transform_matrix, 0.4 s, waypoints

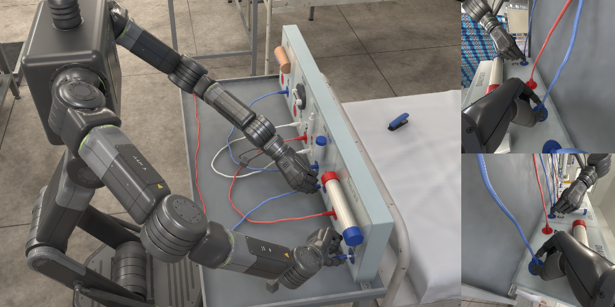R 572 -391 55, 77 -2 -64, 3 100 1, 2, tips 14 35 124, 16 58 126, 7 44 64, -10 43 57, -22 41 52. L 572 -153 56, 75 2 -66, -2 100 0, 1, tips 14 -35 124, 16 -58 126, 6 -44 65, -10 -42 58, -22 -41 52. Base. Camera 221 -1033 1064, 9 72 -69, 99 -14 -1
right matrix: -0.638 0.033 0.769 0.572 0.026 0.999 -0.021 -0.391 -0.769 0.006 -0.639 0.055; gripper: 0.002; thumb: 0.014 0.035 0.124; index: 0.016 0.058 0.126; middle: 0.007 0.044 0.064; ring: -0.010 0.043 0.057; little: -0.022 0.041 0.052
left matrix: -0.656 -0.021 0.755 0.572 -0.011 1.000 0.018 -0.153 -0.755 0.003 -0.656 0.056; gripper: 0.001; thumb: 0.014 -0.035 0.124; index: 0.016 -0.058 0.126; middle: 0.006 -0.044 0.065; ring: -0.010 -0.042 0.058; little: -0.022 -0.041 0.052
base: 0.000 0.000 0.000

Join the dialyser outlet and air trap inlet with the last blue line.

right matrix: -0.638 0.033 0.769 0.579 0.027 0.999 -0.021 -0.391 -0.770 0.007 -0.639 0.056; gripper: 0.000; thumb: 0.015 0.042 0.122; index: 0.017 0.051 0.124; ring: -0.010 0.042 0.057; little: -0.022 0.042 0.051
left matrix: -0.644 -0.020 0.765 0.578 -0.014 1.000 0.015 -0.153 -0.765 -0.001 -0.644 0.056; gripper: 0.000; thumb: 0.015 -0.042 0.122; index: 0.017 -0.051 0.124; little: -0.022 -0.042 0.052
